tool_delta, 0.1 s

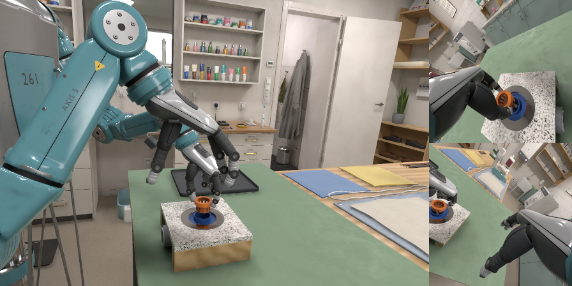R -28 156 400, 0 100 0, 98 0 18, 96, tips 15 -12 123, 21 106 124, 4 106 125. L -9 298 612, 0 100 1, -92 0 40, 25, tips 14 -18 124, 15 -72 126, 7 -45 63. Base. Camera 413, 1 24 97, 100 -6 0

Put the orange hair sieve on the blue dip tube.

R500500500 L500501505500500500485t501487498i502514497m500500500 B500500500
